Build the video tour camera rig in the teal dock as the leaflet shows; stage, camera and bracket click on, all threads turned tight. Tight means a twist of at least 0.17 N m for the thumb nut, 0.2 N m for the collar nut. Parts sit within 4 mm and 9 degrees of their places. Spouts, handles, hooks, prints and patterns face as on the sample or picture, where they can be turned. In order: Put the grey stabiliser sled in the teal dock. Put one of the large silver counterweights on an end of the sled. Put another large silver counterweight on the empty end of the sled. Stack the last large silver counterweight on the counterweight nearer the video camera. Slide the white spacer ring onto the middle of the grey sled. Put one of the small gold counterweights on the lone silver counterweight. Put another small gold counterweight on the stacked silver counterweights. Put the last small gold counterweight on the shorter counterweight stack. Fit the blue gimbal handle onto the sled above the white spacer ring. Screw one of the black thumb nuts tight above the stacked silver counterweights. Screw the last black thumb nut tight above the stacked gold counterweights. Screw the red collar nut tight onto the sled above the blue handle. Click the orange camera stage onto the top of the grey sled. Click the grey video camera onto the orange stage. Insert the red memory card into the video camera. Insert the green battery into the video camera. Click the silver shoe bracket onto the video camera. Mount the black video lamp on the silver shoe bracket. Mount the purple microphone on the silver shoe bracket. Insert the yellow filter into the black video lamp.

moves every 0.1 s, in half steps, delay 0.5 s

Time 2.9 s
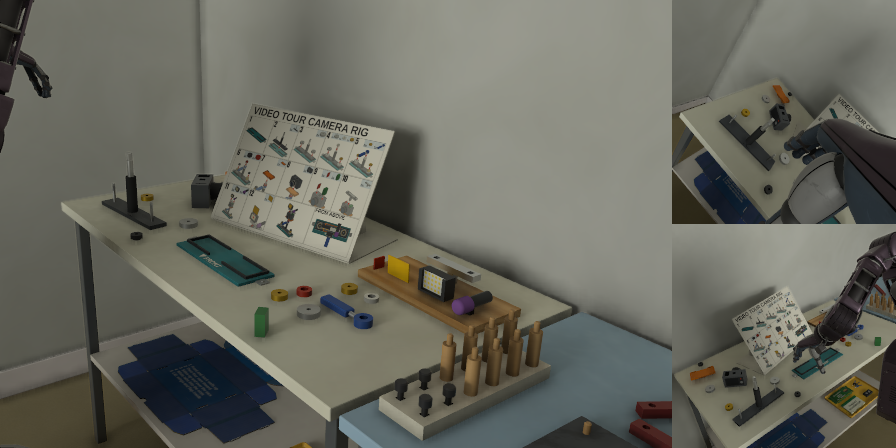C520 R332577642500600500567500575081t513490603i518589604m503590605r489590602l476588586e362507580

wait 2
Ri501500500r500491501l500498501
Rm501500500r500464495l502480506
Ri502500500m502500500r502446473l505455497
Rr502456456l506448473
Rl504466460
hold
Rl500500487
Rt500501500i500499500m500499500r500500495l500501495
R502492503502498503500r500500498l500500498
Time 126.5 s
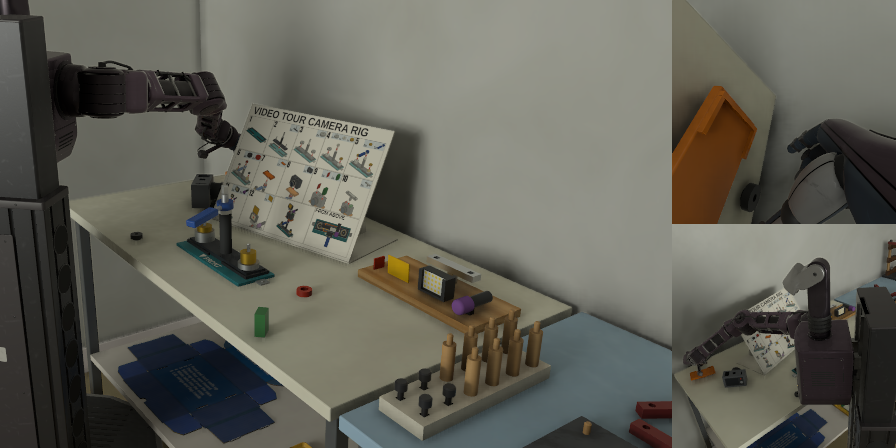C520 R444649776570571491513500599060t513490603i513589604m505537563r492534555l482533550e417583698

R501502497i500499499
R503502498i500499499
R502502499t500501499i500502499
R502502499t500502499i500497498
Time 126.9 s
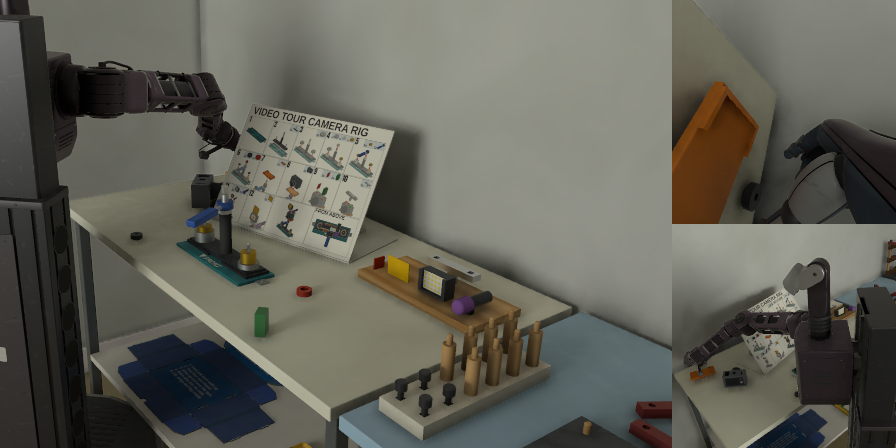C520 R445649776570571491513500599051t513495605i513580606m505537562r492534555l482533550e417584698

R502502499t500503499
R503502498t500505500i500506498
R503502498t500502500i500508499
R503504498t500508500i500496500m500500499r500500499l500500499
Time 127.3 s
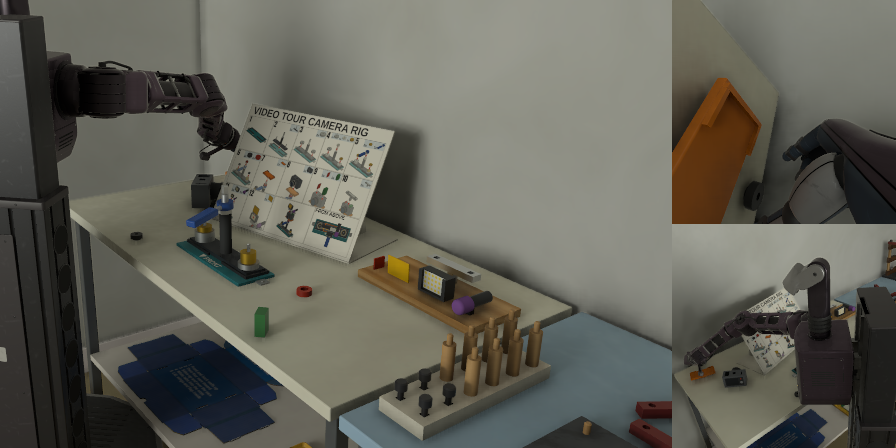C520 R445650776570571491513500599045t513499605i513577607m505537563r492534556l483533550e417584698

R503504498t500505500i500495500m500499500l499500500
R508508498t500505500i500489500m500499500
R512512497t500503500i500496500m500500501
R519518496i500496500r500500501
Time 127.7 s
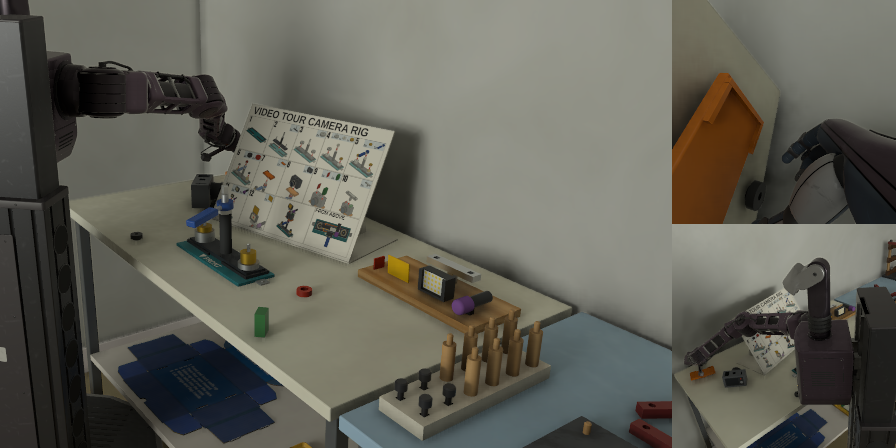C520 R446651776570571491513500599041t513503604i513576606m505537563r492534556l483533550e417585698

R523524496t500499500i500499500m500501500l501500500
R520520495502500499500t500504500i500494500m500500499r500500499l501500499
R511510496t500501500i500497500r499500500l501500500
Rt500506500i500495500r500500499
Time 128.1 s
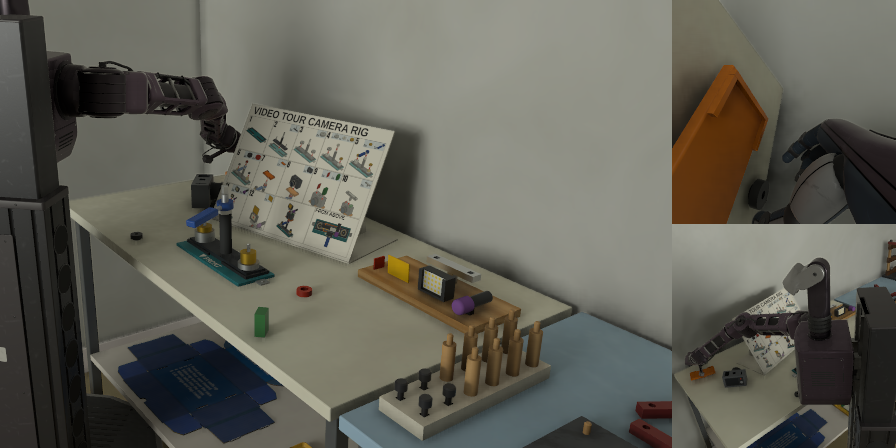C520 R447652776570571491513500599034t513509604i513574606m505536562r492534555l482533550e416586698

Rt500499500i500501500r500500501
Rt500504500i500495500
Rt500504500i500495500
hold
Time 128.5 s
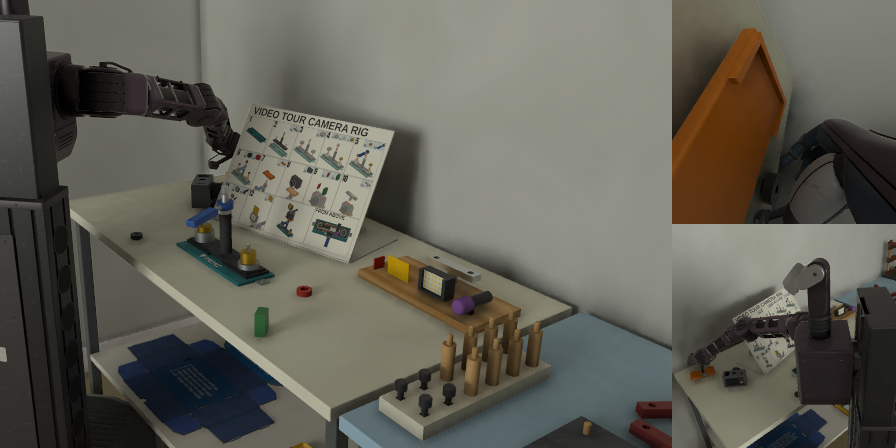C520 R452657775570571491513500599031t513510604i513569606m505537563r492534555l482533550e415591698

Rt500504500i500494500
Rt499504500i499494500
Ri499494500
Rt500504500i500494500
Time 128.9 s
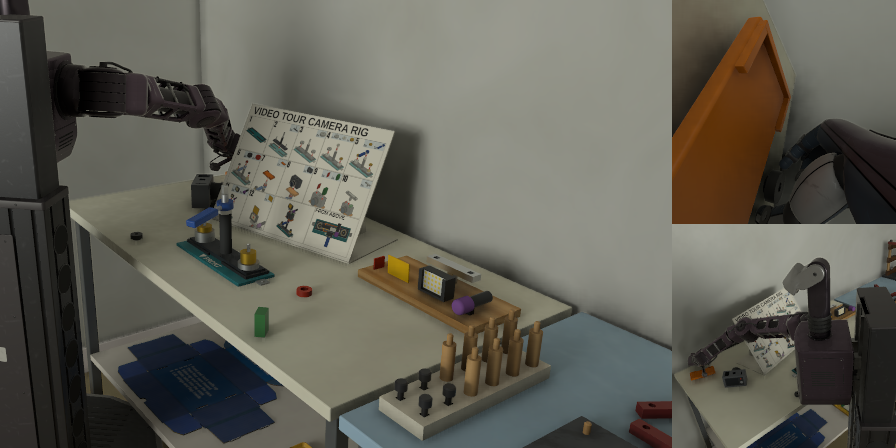C520 R452657775570571491513500599024t513514604i513565606m505536562r492534556l482533550e415591698

Rt500501500
Rt500505499i501493498r500500499
Rt501511497i502488496m500500498r500500498l500500498
Rt501516496i502485495m500500497r500500497
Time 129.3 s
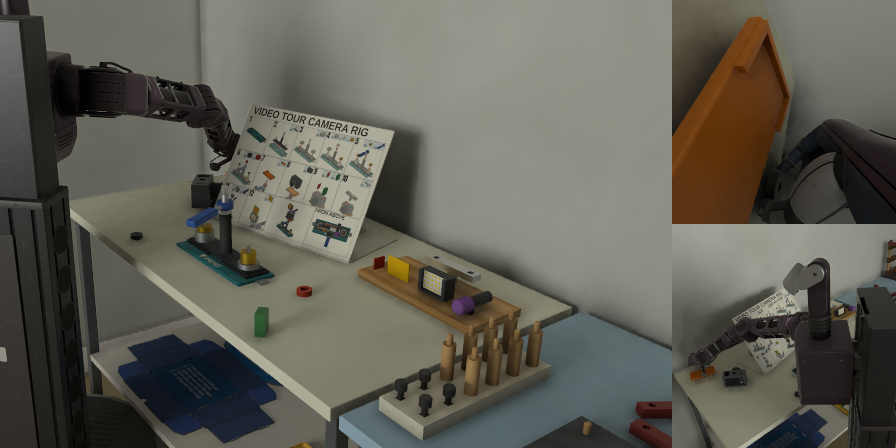C520 R452657775570571491513500599016t513519604i513558606m505536562r492534556l482533550e415591697

hold
Rt501516496i502485495m500500497r500500498l501500498
Rr500500498
Rm500500497r500500498l501500498
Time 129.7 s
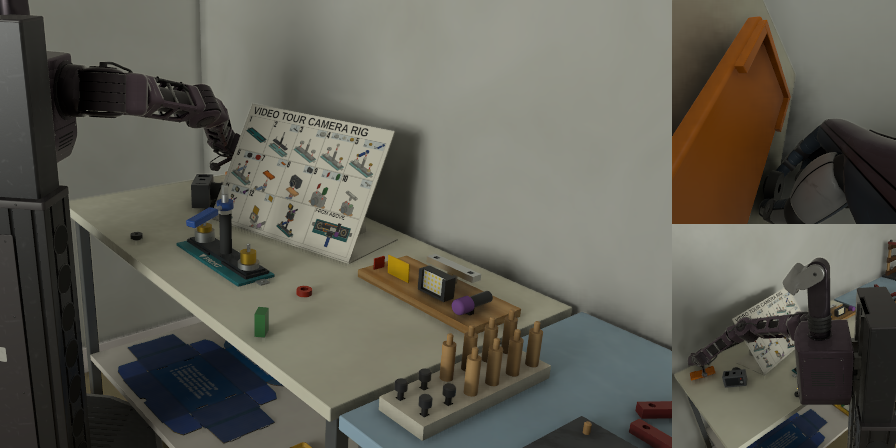C520 R452657775570571491513500599014t513519605i513555606m505536562r492534555l482533550e415591697

hold
Rt502516496m500500497r500500498l500500498
R499496498
R496480498
R494462494500498500500m500501498r500501498l500501498
R480442479500490504500
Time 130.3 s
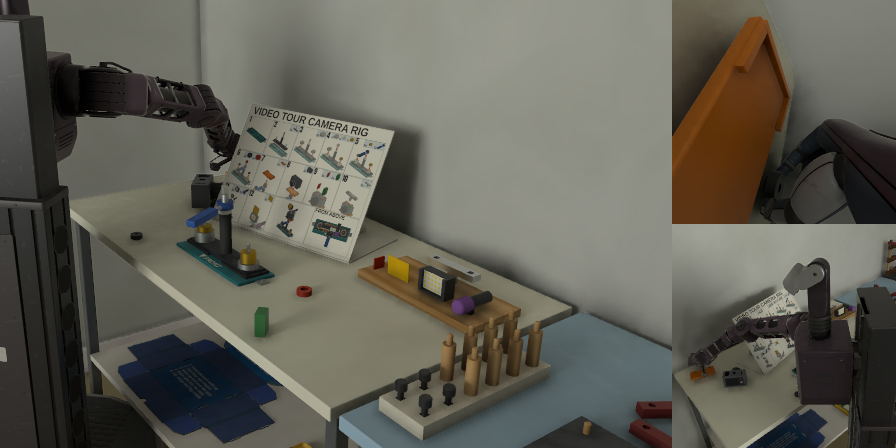C520 R452657775570571491513500599013t512520604i513554605m505536557r492533551l483533546e415591697

R465434461500482512500
R448428440501474518500
R437428430499470522500t501516496r499501499l500501499
R430430426497468523500
R428430427497466523500
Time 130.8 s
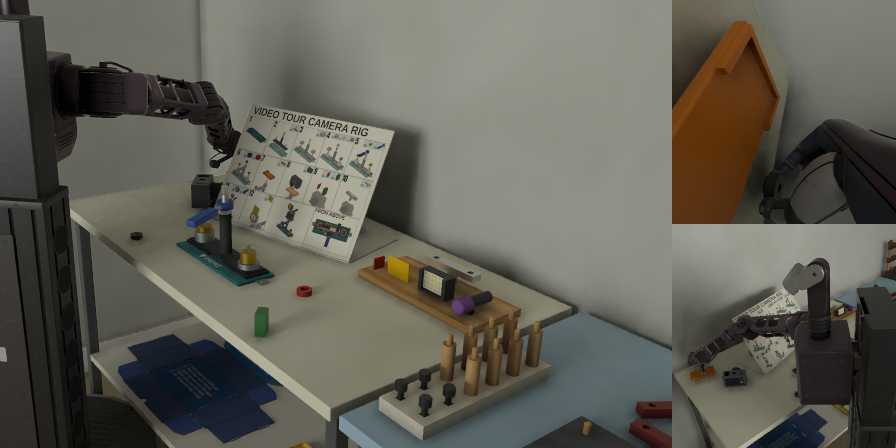C520 R452654775570571491512500599013t513520604i513554605m505537554r492534549l482533545e418588697

R428432427495466522500e556466418
R431432427495466522500
R431436427492466521500
R432440429492466521500
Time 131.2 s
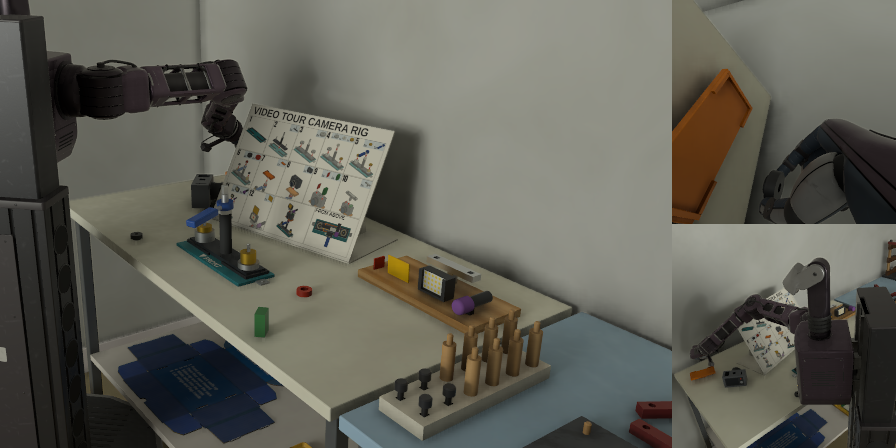C520 R443641766563577502497499600013t513520604i513554605m505537553r492534548l482534543e434572685

R442458442492472519500
R457478456494478513500
R474494476495488508500
hold
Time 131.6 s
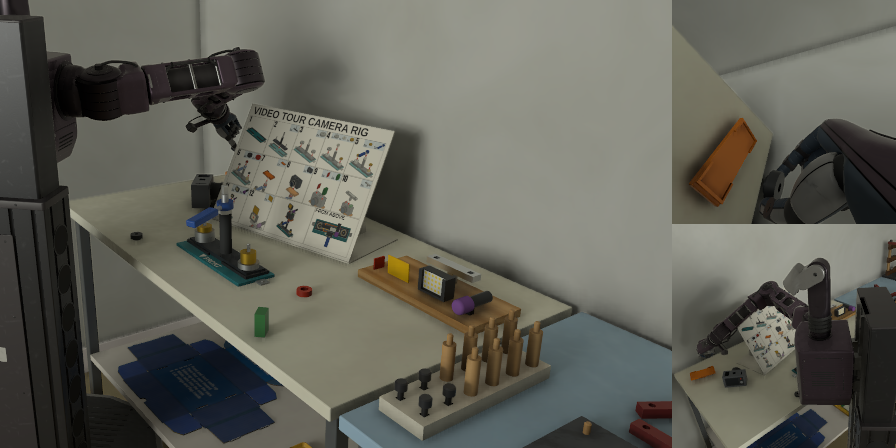C520 R429628752550586514474500597013t513520604i513554605m505537553r491535547l482535543e445565669

R496498498
hold
hold
R497500499 B499501498
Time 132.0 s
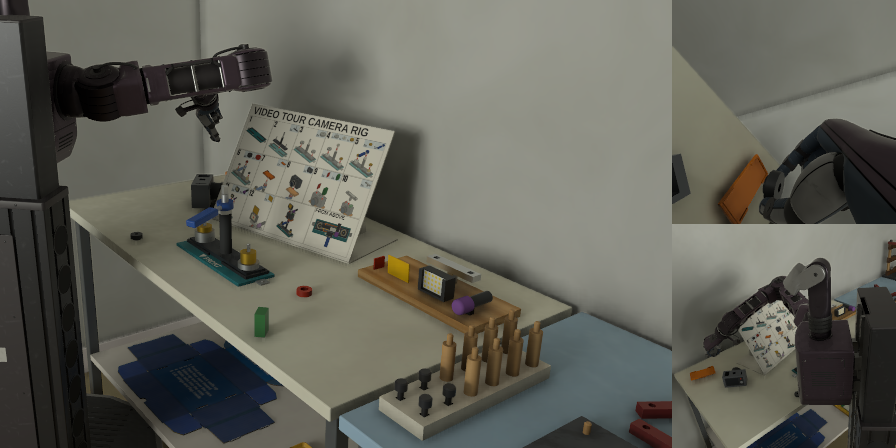C520 R417619740536591518456499590013t513520604i513554605m505537553r491535547l482535543e450563659

B497506491
B494514481
B492522469
B489529459
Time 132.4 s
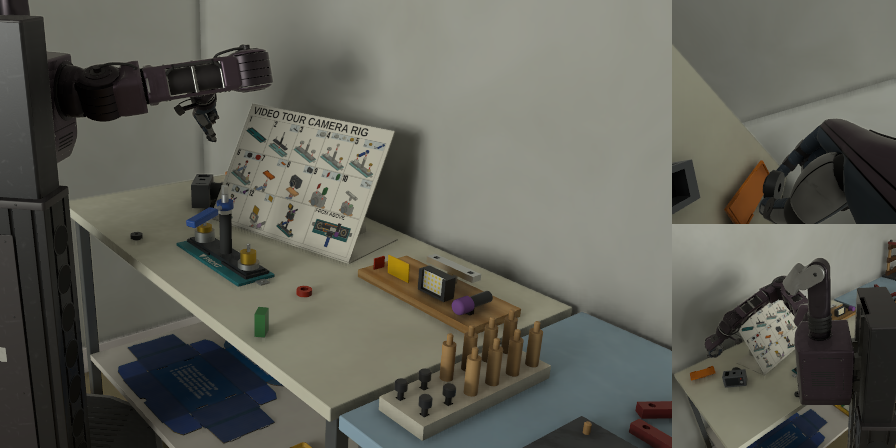C520 R416619739534592518454499589013t513520604i513554605m505537553r491535547l482535543e450563658

B486535450
B484541442
B483546435
B482550429
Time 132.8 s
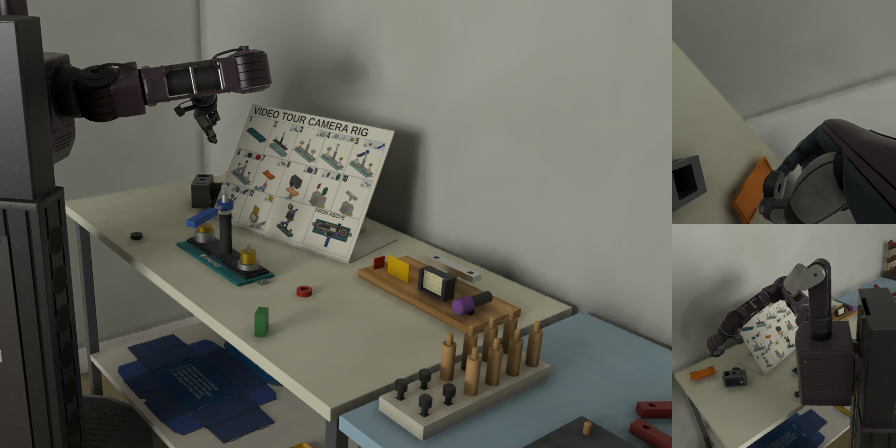C520 R417620736534592517457500590013t513520604i513554605m505537553r491535547l482535543e448562654

B481553425
B481556421
B481556422
B480556421
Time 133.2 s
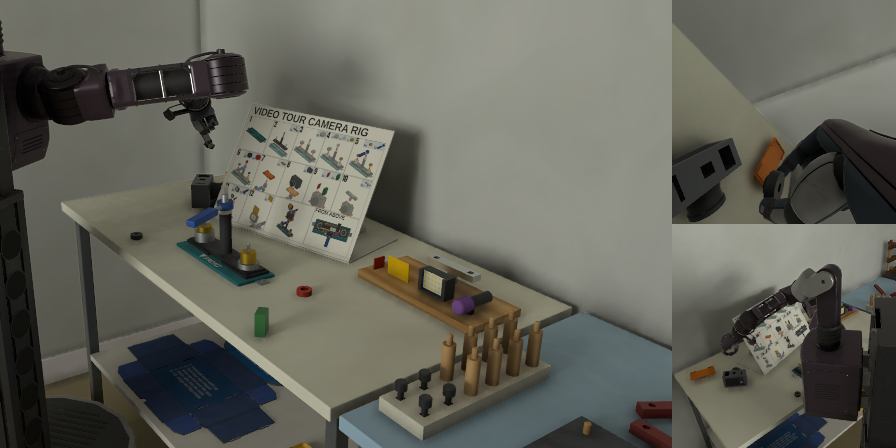C520 R417619719537592512471500596013t513520604i513554605m505537553r491535547l482535543e436562634

B481553424
B482551428
B483548432
B484543439
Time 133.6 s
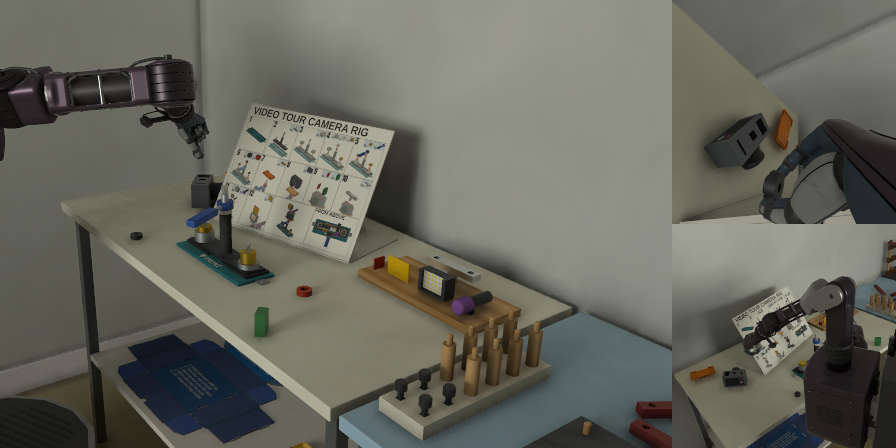C520 R413619694539592503493499600013t513520604i513554605m505537553r491535547l482535543e413562606

B486537447
B488531456
B491524465
B493517475
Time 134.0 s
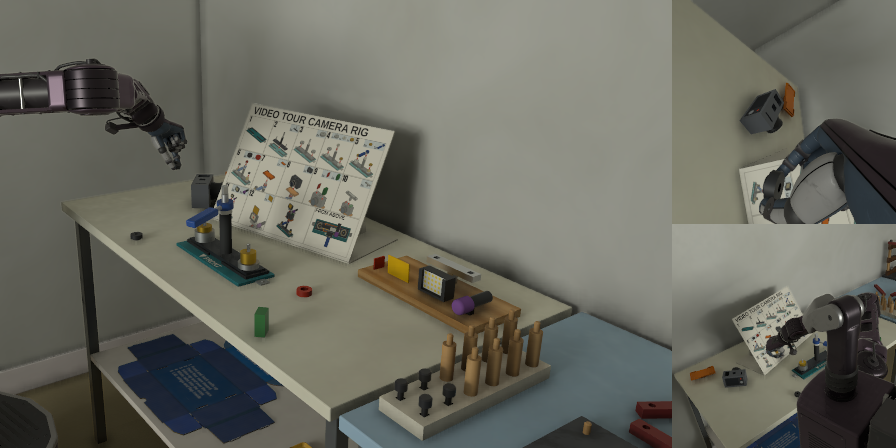C520 R404619669538592494516499599013t513520604i513554605m505537553r491535547l482535543e384563584

B496509487
hold
hold
hold
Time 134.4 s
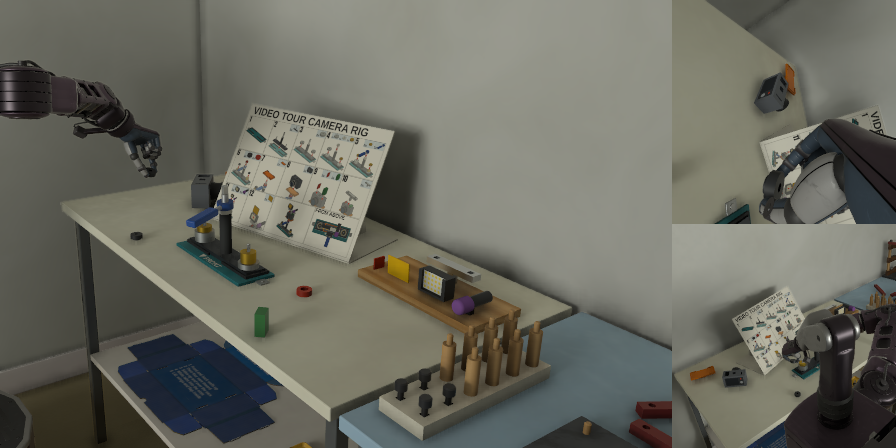C520 R394619653537592488532499595013t513520604i513554605m505537553r491535547l482535543e359563572

hold
hold
R504476500499498498500
R518460499499496494500
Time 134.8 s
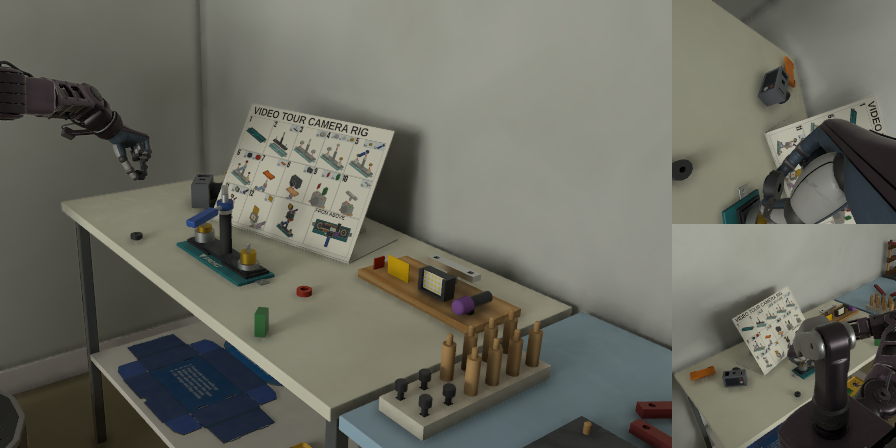C520 R390619649536592486537499593013t513520604i513554605m505537553r491535547l482535543e352563570

R548480494495490484500
R576518491492484475500
R593552488490480468500
R595566487490480468500
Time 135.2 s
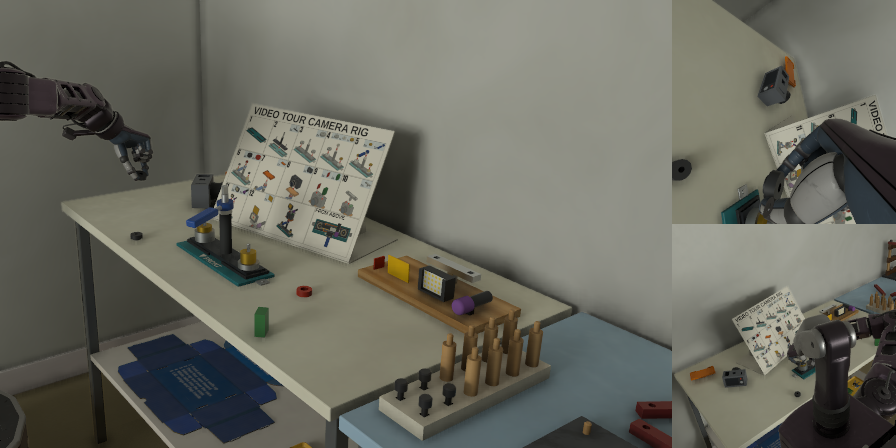C520 R391619649536592486536500593013t513520604i513554605m505537553r491535547l482535543e352563570

R591574488492480467500
R584574489495482468500
R564568490497486476500
R543556493497490483500
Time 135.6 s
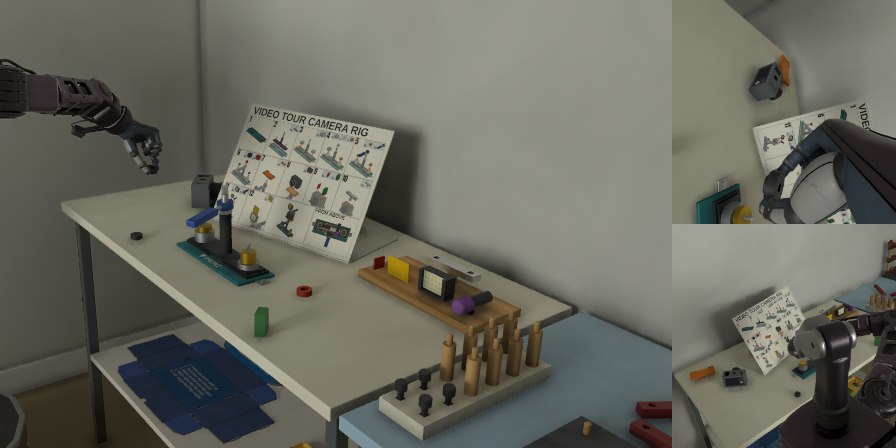C520 R400616648545588486530499595013t513520604i513554605m505537553r491535547l482535543e353562570

R521534497
hold
hold
hold
